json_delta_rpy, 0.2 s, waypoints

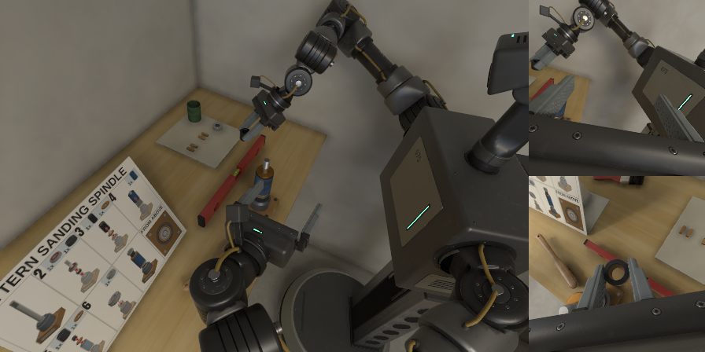R 560 -162 266, 57 29 -77, 46 -89 0, 31. L 431 150 400, -37 -93 -7, -92 36 14, 110. Camera 473 477 829, 1 -66 -75, -98 -15 11

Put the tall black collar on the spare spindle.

{"right": {"position": {"x": -41.2, "y": 35.1, "z": 10.5}, "rotation": {"roll": 0.1, "pitch": 0.2, "yaw": 7.8}, "grip": 0.15}, "left": {"position": {"x": 0.3, "y": 0.1, "z": -0.1}}}
